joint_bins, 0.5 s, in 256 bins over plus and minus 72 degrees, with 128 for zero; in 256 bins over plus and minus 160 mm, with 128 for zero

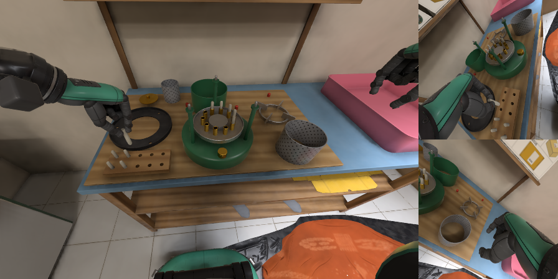R joints -9 74 56 119 82 -95 16, 400 -431 272, -1 0 -100, 100 -1 -1, 24, tips 15 20 125, 15 73 126, 7 43 74, -10 40 66, -21 39 59. L joints 104 77 -82 131 93 -63 11, 420 169 194, 0 0 -100, -70 71 0, 0, tips 15 -35 124, 17 -55 126, 6 -44 66, -10 -40 58, -21 -40 53. Torso joints 221. Base. Head -6 40. Camera 148 -6 448, 66 -8 -75, -10 -100 2

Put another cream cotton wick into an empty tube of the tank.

128 128 128 128 128 128 128 63 128 128 128 128 128 128 128 128 128 128 128 128 128 128 128 147 89 131 114 120 109 175 0 128 128 128 128 128 128 128 127 126 127 126 127 128 127 126 127 128 128 128 128 128
